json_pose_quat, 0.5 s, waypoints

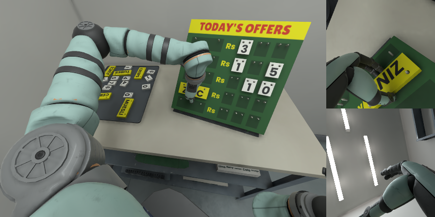R 289 -113 315, 15 44 89, 5 -90 44, 81, tips 13 -10 103, 18 89 104, 3 90 105. L 522 240 108, 74 19 -64, 63 15 77, 43, tips 12 -12 104, 18 -67 105, 3 -68 105. Base. Head 39 42. Camera 141 53 483, 46 47 -75, 62 -78 -10
{"right": {"position": [0.289, -0.113, 0.315], "rotation": [0.008, -0.077, -0.227, -0.971], "gripper": 0.081, "thumb": [0.013, -0.010, 0.103], "index": [0.018, 0.089, 0.104], "middle": [0.003, 0.090, 0.105]}, "left": {"position": [0.522, 0.240, 0.108], "rotation": [0.257, 0.560, 0.713, 0.335], "gripper": 0.043, "thumb": [0.012, -0.012, 0.104], "index": [0.018, -0.067, 0.105], "middle": [0.003, -0.068, 0.105]}, "base": [0.000, 0.000, 0.000], "head": [0.680, 0.733]}

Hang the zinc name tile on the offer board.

{"left": {"position": [0.521, 0.240, 0.110], "gripper": 0.046, "thumb": [0.012, -0.011, 0.104], "index": [0.018, -0.070, 0.105], "middle": [0.002, -0.070, 0.105]}}
